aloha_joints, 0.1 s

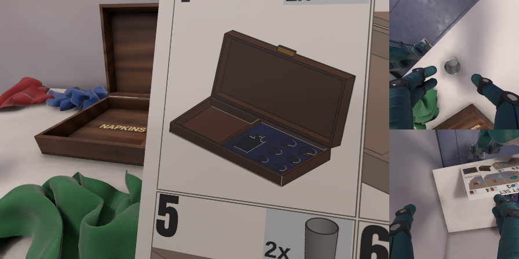R joints 11 146 13 79 -34 109 98, 310 -393 475, 0 0 -100, 0 100 0, 126, tips 0 -75 146, 12 74 147, -12 74 147. L joints 71 130 -78 143 -79 65 81, 204 416 112, 0 0 -100, 61 79 0, 57, tips 0 38 146, 12 -37 147, -12 -37 146. Torso joints 482. Base. Head 17 29. Camera 195 27 205, 84 26 -48, 30 -96 0
[1.237, 2.277, -1.365, 2.502, -1.375, 1.135, 1.410, 0.45, 0.000, 0.038, 0.146, 0.012, -0.037, 0.147, -0.012, -0.037, 0.146, 0.195, 2.556, 0.228, 1.378, -0.596, 1.899, 1.712, 1.00, 0.000, -0.075, 0.146, 0.012, 0.074, 0.147, -0.012, 0.074, 0.147, 0.482, 0.000, 0.000, 0.000, 0.301, 0.498]

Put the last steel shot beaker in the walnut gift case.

[1.198, 2.256, -1.403, 2.507, -1.439, 1.080, 1.433, 0.46, 0.000, 0.038, 0.146, 0.012, -0.037, 0.147, -0.012, -0.037, 0.146, 0.199, 2.555, 0.227, 1.380, -0.597, 1.900, 1.713, 1.00, 0.000, -0.075, 0.146, 0.012, 0.074, 0.147, -0.012, 0.074, 0.147, 0.482, 0.000, 0.000, 0.000, 0.299, 0.497]
